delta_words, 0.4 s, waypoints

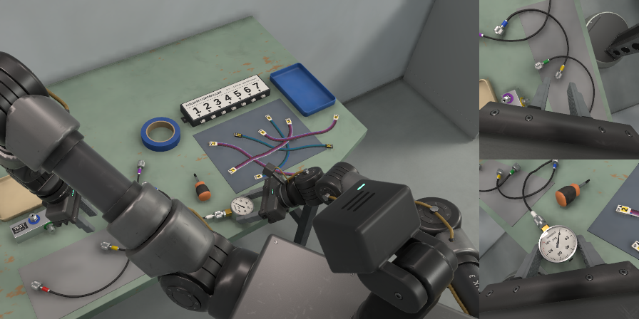R 76 1104 712, -76 65 9, 15 4 99, 62. L -280 998 600, 37 93 1, 3 0 -100, 32. Camera 1124, 5 78 62, 100 -6 0

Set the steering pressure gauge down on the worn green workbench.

R down 1 open 18 L right 0
